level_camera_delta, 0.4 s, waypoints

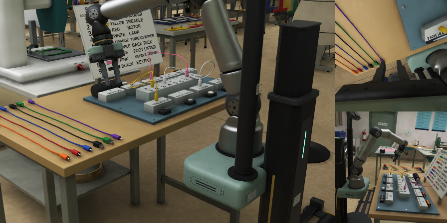R -180 389 1355, 24 92 -32, 88 -7 47, 28. Base. Camera 539, 0 34 94, 100 -1 0

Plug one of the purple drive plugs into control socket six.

R477579401466461483500 B500500500
